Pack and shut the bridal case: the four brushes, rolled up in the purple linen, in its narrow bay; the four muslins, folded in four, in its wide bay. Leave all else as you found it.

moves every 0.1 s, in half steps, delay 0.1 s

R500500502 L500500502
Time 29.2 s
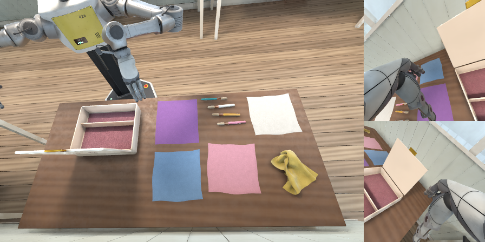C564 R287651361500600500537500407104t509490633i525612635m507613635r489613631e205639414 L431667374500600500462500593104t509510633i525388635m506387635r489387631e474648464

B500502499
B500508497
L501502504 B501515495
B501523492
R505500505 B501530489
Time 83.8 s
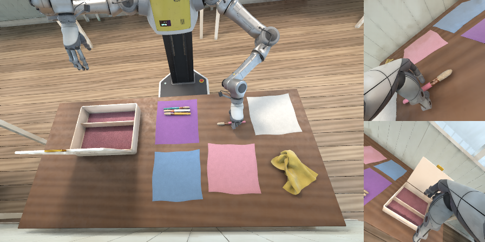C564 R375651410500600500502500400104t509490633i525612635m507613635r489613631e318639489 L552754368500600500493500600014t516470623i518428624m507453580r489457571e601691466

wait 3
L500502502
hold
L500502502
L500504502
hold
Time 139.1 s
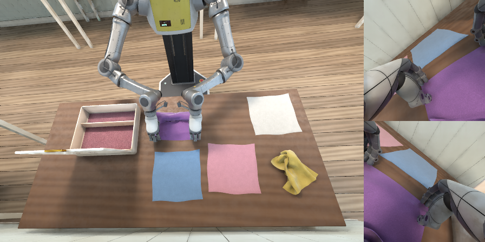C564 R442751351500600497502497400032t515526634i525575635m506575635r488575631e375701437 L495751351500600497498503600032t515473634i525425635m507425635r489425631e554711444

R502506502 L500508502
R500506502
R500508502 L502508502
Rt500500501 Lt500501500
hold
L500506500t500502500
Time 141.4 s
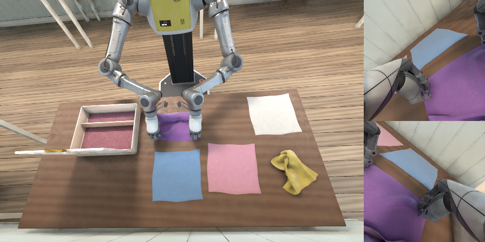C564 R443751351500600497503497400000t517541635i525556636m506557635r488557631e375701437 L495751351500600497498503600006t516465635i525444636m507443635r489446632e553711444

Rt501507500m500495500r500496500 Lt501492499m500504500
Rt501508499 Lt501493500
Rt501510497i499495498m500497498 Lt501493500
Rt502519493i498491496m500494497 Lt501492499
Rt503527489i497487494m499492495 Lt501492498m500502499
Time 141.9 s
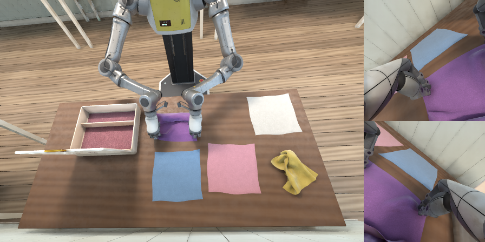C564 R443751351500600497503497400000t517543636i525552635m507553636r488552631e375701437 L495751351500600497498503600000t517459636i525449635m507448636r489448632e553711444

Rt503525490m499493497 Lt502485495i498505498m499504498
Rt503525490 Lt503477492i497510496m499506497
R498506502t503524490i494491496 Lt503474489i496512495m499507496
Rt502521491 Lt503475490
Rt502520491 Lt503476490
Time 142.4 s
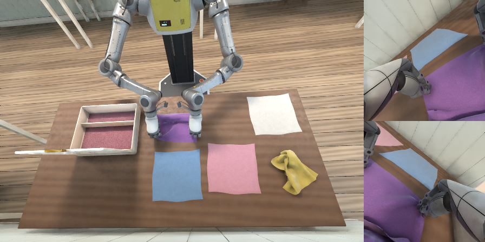C564 R443751351500600497503497400000t518550634i528554636m506547633r488552631e375701437 L495751351500600497498503600000t518455635i526449635m506449635r489448632e553711444

Rt502520491i494485494 L500504500t503477490
Rt502520491 Lt503477490
Rt502520491 Lt503477490
Rt502520491i497483493 L502504502t503477490
Rt502521491 Lt503477490
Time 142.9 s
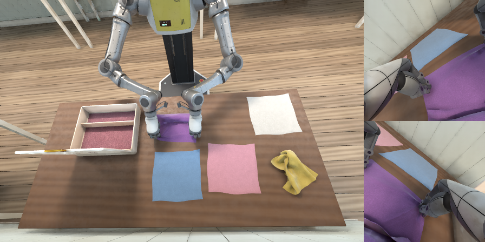C564 R443751351500600497503497400000t518549634i524556636m506546633r488552631e375701437 L495751351500600497498503600000t518455635i526449635m506450635r489448632e553711444

Rt502521491 L500502500t503477491
Rt502520491 Lt502477491
Rt502520491 Lt502480492i496510496m500504498
Rt502519491 L502498500t501490496i498502499m500498499r500496500
Rt502519491 L500496500502498500500t500497499i499498500m500496500
Rt502519491 L500494498t499504500i499494500m500491501r500492500
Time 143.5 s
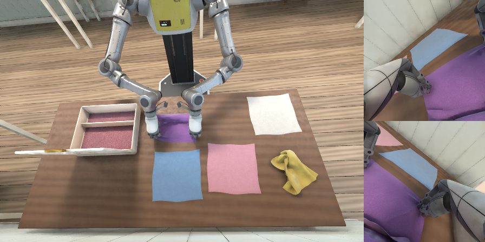C564 R442751351500600497503497400000t519551634i528554636m506546633r488552631e375701437 L495751350500600497498503600000t518455635i526447635m506448635r489446632e553711443

Rt502519492 L501496496502500500500t500500499i500497501m500496501r500498500
Rt502519492 L501496496t500503499i500495499m500495500r500496500
Rt502519492 L499496496t500501500i499498500m500499500r500499500
Rt502519491 L499498496t499504500i499494499m500496499r500495500
Rt502519491 L499500496t500502500i499496500m500498500r500498500
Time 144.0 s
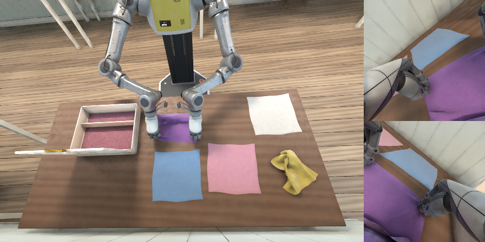C564 R442751351500600497503497400000t519551634i528554636m506546633r488552631e375701437 L495750349500600499498501600000t517458634i525442635m506441635r489441632e552710442

Rt502519491 L499502494t499505500i500494500m500495500r500495500
Rt502519492 L499504494t500502500i500498500m500498500r500498500
Rt502519492 L501506496t499505500i500496500m500495500r500495500
Rt502519492 L500506500t500503500i500498500m500498500r500498500
Rt502519491 L500506502t499505500i500495500m500495500r500495500
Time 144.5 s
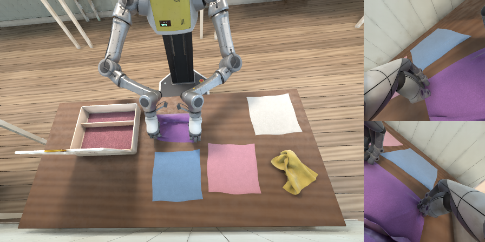C564 R442751351500600497503497400000t519551634i528554636m506546633r488552631e375701437 L495750347500600499498501600012t516463634i525436635m506435635r489435632e551709441

Rt502519491 L500506502t499507500i500492500m500493500r500493500
Rt502519491 Lt499508500i500491500m500491500r500491500
Rt502519492
Rt502519492
Rt502519492
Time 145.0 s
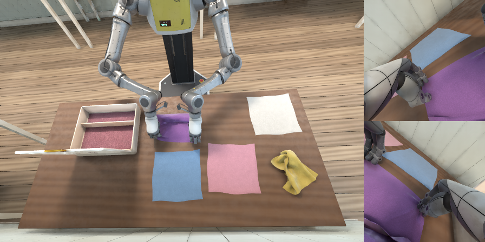C564 R442751351500600497503497400000t519551634i528554636m506546633r488552631e375701437 L495751347500600499498501600031t515473634i525425635m506425635r489425632e551710442

Rt502519491 Lt500501500
Rt502519491 L500504500
Rt502519491 L500506500
Rt502519492 L500508502
Rt502519492
Rt502519492
Rt502519491
Rt502519491
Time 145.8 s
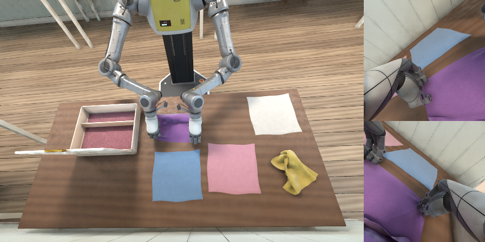C564 R442751351500600497502497400000t519551634i528554636m506547633r488552631e375701437 L495751347500600499498501600032t515473634i525425635m506425635r489425632e551710442

Rt502519491
Rt502519492
Rt502519492
Rt502519492 Lt500501500
Rt502519491
Rt502519491 L499508504t500498500i500503500m500503500r500503500
Rt502519491 L499508506t500493499m500502500r500505500
Rt502519492 L501508508t501485497i499507498m500504499
Rt502519492 L501508508t502478494i499511497m500505498r500504500
Rt502519492 L501506508t501482494m500505498r500503500
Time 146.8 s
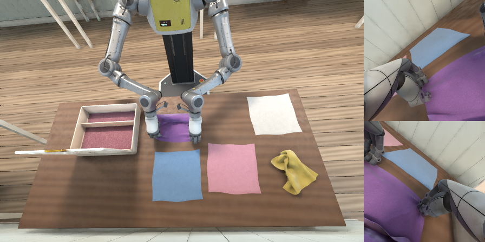C564 R442751351500600497502497400000t519551634i528554636m506546633r488552631e375701437 L495752348500600499498501600019t516464632i524430634m506429634r489429632e551710442

Rt502519491 L499506510t500489497i500507499m500504500r500503500
Rt502519491 L499504510t499496499m500503500r500503500
Rt502519491 L501506508t499497500i500503500m500503501r500503500
Rt502519492 L501508508t499496499i499504499m500503500r500504500
Rt502519492 L501508510t499496499i499505499m500503500
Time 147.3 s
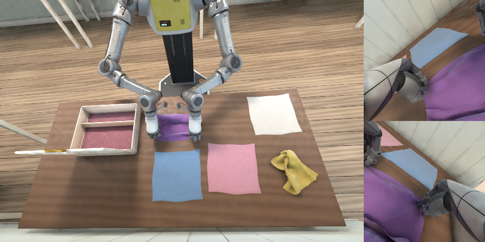C564 R442751351500600497503497400000t519551634i528554636m506547633r488552631e375701437 L494752350500600498498502600000t519450629i524439633m506436633r489435632e552711443

Rt502519492 L501508510t499495499m500503500r500503500
Rt502519491 L501510510t499495499i500506499r500502500
Rt502519491 Lt499494498i500507498m500503500r500503500
Rt502519491 L501510506t499493498
Rt502519492 L501508504t500493498i499507498m500503500r500503500
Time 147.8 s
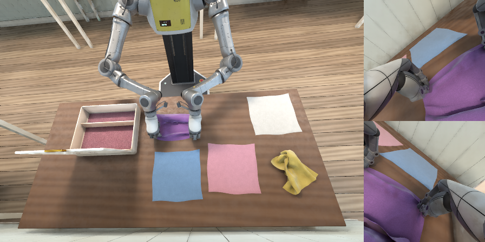C564 R442751351500600497503497400000t519551634i528554636m506547633r488552631e375701437 L494752351500600498498502600000t519449630i524440633m506440633r489439632e553712444

Rt502519492 Lt499493497i499507498
Rt502519492 Lt499493497m500502499r500502500
Rt502519491 Lt500492497i499508498m500502500r500502500
Rt502519491 Lt500492497
Rt502519491 Lt500492496
Rt502519492 Lt500490496i498509497m500503499r500501500
Rt502519492 Lt500490496
R502502500t502519492 L502508502t500490496
R502500500t502519491 L502506502t500490496i499510497r500501500
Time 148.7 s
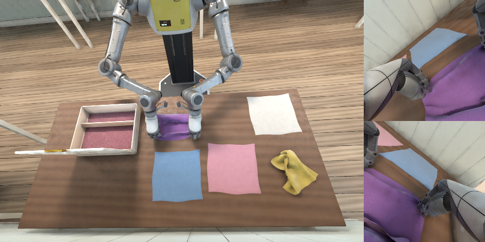C564 R442751351500600497502497400000t519551634i528555636m506547633r488552631e375701437 L494752352500600498498502600000t519449631i524440634m506443633r489443632e553712444

R500498502t502519491 L502504502t500490495
R500496502t502519491 L502502502t500489495
R500494502t502518492 L500500502t500489496i498510496r500501500
R500492500t502518492 L500496502t500489496m500502500
R500490502t502518492 L500492502t500489496
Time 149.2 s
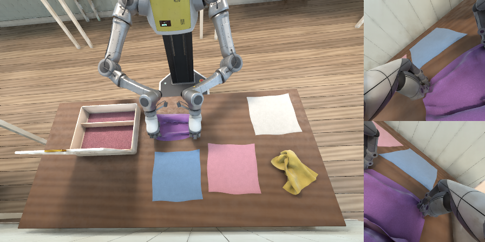C564 R443750351500600497503497400000t519552634i528555636m506547633r488552631e375700437 L494751352500600499498501600000t519449631i525441635m506444633r489444632e553712444

R499488504498500502500t502518492 L501486504t500489495i497511496m500503499r500501500
R501486508496500501500t502518492 L501484508496500499500t500488495
R500484512494500499500t502518492 L500482512494500499500t500488495r500501500
R500482514494500499500t502518492 L500480512492500499500t500488495i498512495
R501486508t502518492 L501486508t500488495r500501499
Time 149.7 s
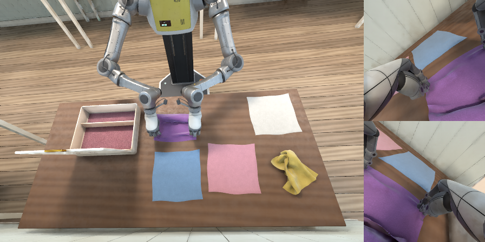C564 R443746353500600494502494400000t519552634i528555636m506547633r488552631e373700438 L495747353500600495498505600000t519449631i524440636m506444633r489445632e554712444

Rt502518492 L499496504498500500500t500488495i498513495m500503499
R500502502t499495501i496500499m501508502r500504500 L500502502t500488495r500499500
Lt500489495i498512495
Rt499495501i497499499r500503500 Lt501498499i499507498m499500500
Rt500500499i498495498m500505502 Lt499506501i500502499m500498501
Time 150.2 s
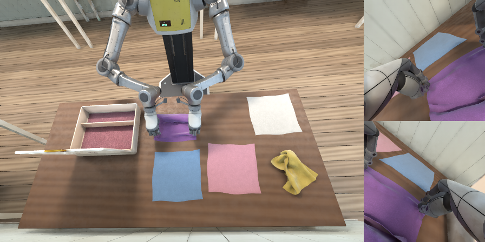C564 R442745353500600493503493400000t518550634i526558636m506549633r488555631e372700438 L495746354500600494498506600000t519449632i525440636m506445634r489445631e555712445

Rt500499500i499495499
Rt500498500i499496499m500505503
Li500501500
Lt500499500i500501500
Lt499506502i500498501m500499501
Rt500498500m500505502 Lt499503502i500502501m500502501
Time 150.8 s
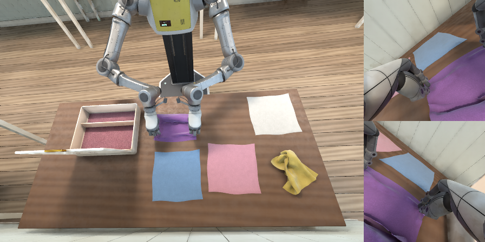C564 R442745353500600493502493400000t518549633i526558636m506549633r488555631e372700438 L495746354500600494498506600000t518455633i525441635m506443635r489445632e555712445

Lt500500501i500503500
Lt501496500
Rt500499500 Lt501493498i499506498m500502499
Rm500505503 Lt501486495i498509497m500504498
Rt500499500 Lt502483493i497511496m500506497
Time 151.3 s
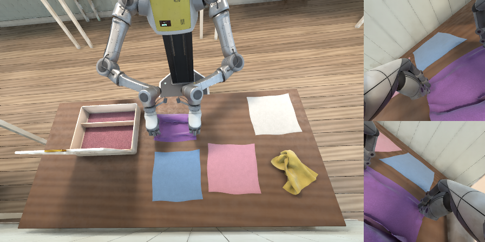C564 R443745353500600493503493400000t518549633i526558636m506550633r488555631e372700438 L495746354500600494498506600000t518455634i525445636m506445635r489445632e555712445

Ri499497499 Lt500492497i498506498m500503499
Ri500498499 Lt500498500i499503499m500501500
Rt500499499 Lt500499499i500503499
Rm499504502
R500500500t500498500m499504502 L500500500i500502499m500500499
R500502498t499497501i500499500m499505502r500501500 L500502498t500499499i500501499m500499499r500499500
R501502496502500500500t499494501i500502501m500505501r500503500 L501502496t500500501i500499500m500498500r500498500
